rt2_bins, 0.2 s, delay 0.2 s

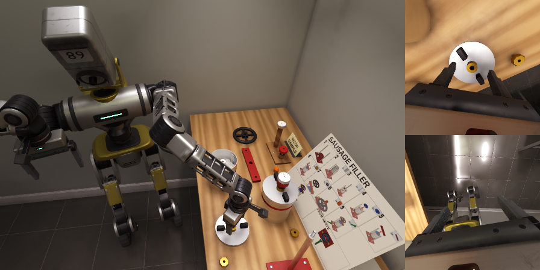R 296 -171 362, 0 0 -100, 0 -100 0, 110. L 513 322 68, 0 0 -100, 49 -87 0, 73. Base. Camera 864 66 891, -69 26 -67, 37 93 -1

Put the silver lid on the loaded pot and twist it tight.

0 128 128 128 128 128 128 0 126 126 116 128 128 127 159 128 128 128
